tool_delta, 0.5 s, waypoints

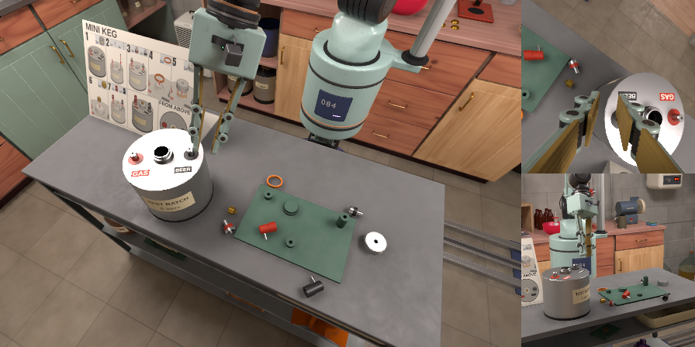R -113 426 385, -28 90 -32, -96 -29 1, 27. Camera 671, 1 82 57, 100 -1 0

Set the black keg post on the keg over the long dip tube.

R522340512490466442500
